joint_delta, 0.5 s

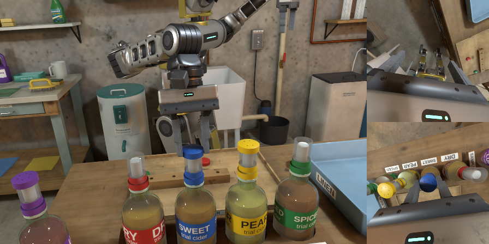R joints 78 77 -60 63 -109 90 31, 440 -648 269, 21 -21 -96, -74 -67 -1, 42. L joints 136 33 -105 98 -51 97 -118, 382 128 427, 0 0 -100, 0 -100 0, 110. Torso joints 470. Base. Camera 717 -1050 529, -55 74 -38, 82 57 -5

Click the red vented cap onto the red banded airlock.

R504500503503498506501516 B500500500
